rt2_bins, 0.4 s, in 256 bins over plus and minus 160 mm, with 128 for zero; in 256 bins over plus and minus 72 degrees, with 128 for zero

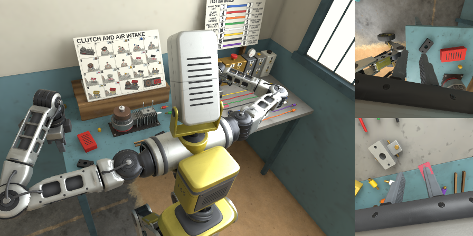R 383 -365 859, 0 0 -100, -100 7 0, 36. L 286 375 977, 0 0 -100, 97 -26 0, 23. Base. Camera -381 362 1696, 60 -42 -68, -49 -87 10

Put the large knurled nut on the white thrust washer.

0 109 47 107 127 128 164 172 128 128 128 128 128 128 202 128 128 128
